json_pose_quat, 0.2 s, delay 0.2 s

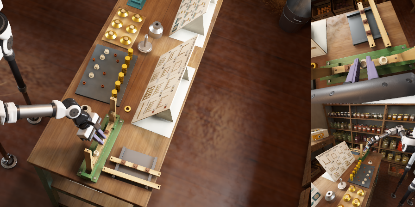R 756 -152 896, 57 -1 -82, -1 -100 0, 18. Base. Camera 1015 -739 2404, -6 49 -87, 94 32 12
{"arm": {"position": [0.756, -0.152, 0.896], "rotation": [0.004, 0.954, -0.006, 0.300], "gripper": 0.018}, "base": [0.000, 0.000, 0.000]}

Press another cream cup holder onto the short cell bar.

{"arm": {"position": [0.755, -0.151, 0.885], "gripper": 0.009}}
